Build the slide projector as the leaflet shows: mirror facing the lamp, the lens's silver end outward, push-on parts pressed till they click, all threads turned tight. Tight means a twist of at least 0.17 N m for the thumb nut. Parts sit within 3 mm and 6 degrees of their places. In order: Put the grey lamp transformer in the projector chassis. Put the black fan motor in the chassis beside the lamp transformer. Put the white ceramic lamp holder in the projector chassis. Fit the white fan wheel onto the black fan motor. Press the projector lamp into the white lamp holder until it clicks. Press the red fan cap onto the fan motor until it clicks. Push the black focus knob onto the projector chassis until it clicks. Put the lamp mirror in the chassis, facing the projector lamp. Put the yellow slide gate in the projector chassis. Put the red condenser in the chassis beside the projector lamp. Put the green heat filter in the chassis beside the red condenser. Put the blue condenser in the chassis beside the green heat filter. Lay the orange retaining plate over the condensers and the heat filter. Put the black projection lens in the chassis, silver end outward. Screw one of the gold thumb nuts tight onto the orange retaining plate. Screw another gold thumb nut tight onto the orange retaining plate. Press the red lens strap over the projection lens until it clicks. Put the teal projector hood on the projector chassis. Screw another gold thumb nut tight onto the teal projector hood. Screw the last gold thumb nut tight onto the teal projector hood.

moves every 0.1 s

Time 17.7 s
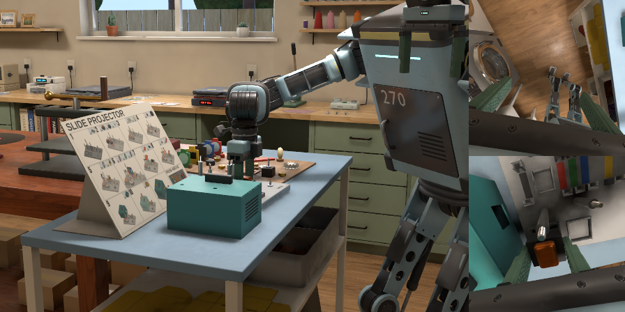C512 R503603624499600500543500590050e520552700 L593522544500600500444500583110e655499508

hold
hold
R500504499
R501509499500500499500
R501510499
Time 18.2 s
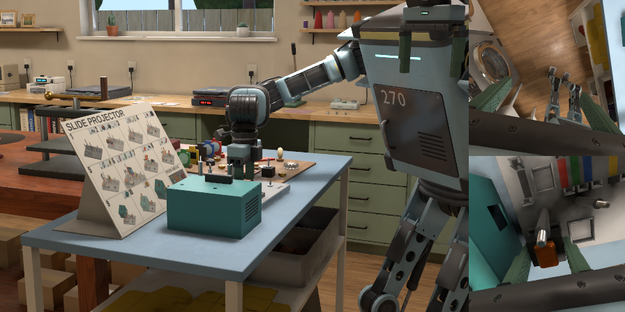C512 R504606624500600500543500590050e521553699 L593522544500600500444500583110e655499508

R500508500
R500508500
R501507500
R500503500
R500500500
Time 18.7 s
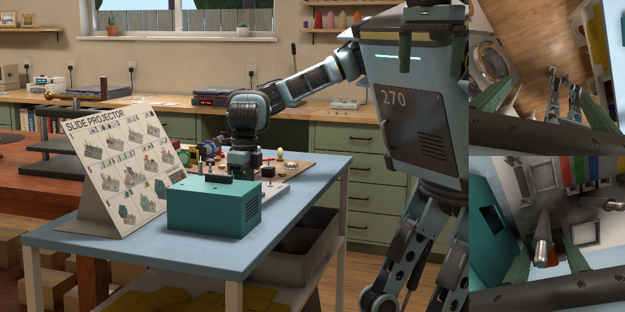C512 R504610624500600500543500590050e521555699 L593522544500600500444500583110e655499508

hold
hold
R501501500500500500510
R501501500500500500508
hold
hold
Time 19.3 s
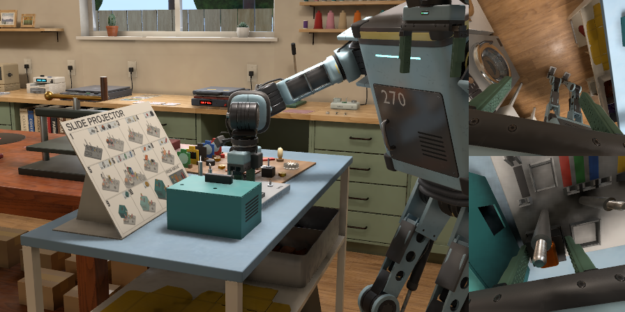C512 R504610624500600500543500590058e521555699 L593522544500600500444500583110e655499508

R500495501
R500485501
R500475503
R502469508
R506470520500499500500
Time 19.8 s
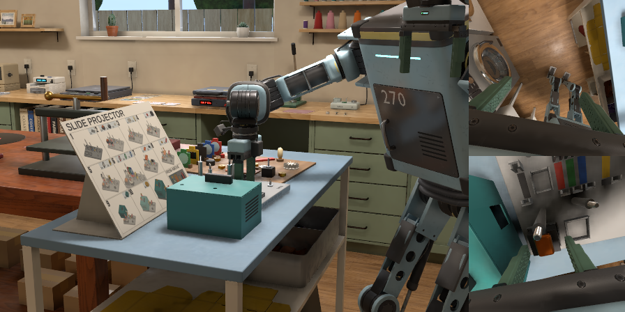C512 R504602625500600500543500590058e520552701 L593522544500600500444500583110e655499508

R510475535
R512483547500499500500e501491547
R514490553
R515495554501498499500
R516498554
